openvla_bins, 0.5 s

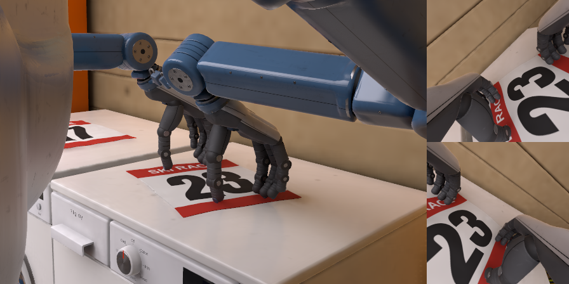R 52 91 1018, -4 97 24, 86 -9 51, 76, tips 22 18 177, 30 115 178, 6 115 178, -18 116 173, -39 119 155. L -61 40 1203, -4 97 24, -85 9 -51, 76, tips 21 -18 177, 30 -115 178, 6 -115 178, -17 -116 173, -39 -118 155. Camera 349, 4 -97 -23

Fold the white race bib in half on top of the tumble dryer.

128 133 129 128 128 128 143 128 128 128 128 128 128 128 128 128 128 128 128 128 128 128 128 134 129 128 128 128 142 128 128 128 128 128 128 128 128 128 128 128 128 128 128 128
